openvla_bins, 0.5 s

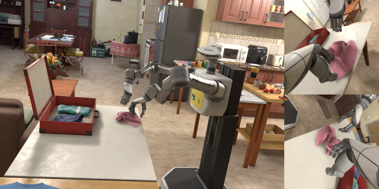R -147 56 2107, -50 83 25, 27 42 -87, 44, tips 14 21 134, 25 81 135, 7 81 135, -11 81 131. L -31 139 1900, -11 95 29, 89 23 -40, 44, tips 14 -21 134, 25 -81 135, 7 -81 135, -11 -81 131. Base. Camera 762, 11 -95 -29

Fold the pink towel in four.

182 135 109 125 154 64 106 128 128 128 128 128 128 128 128 128 128 128 128 128 128 128 128 128 128 107 128 128 128 128 128 128 128 128 128 128 128 128 128 128 128
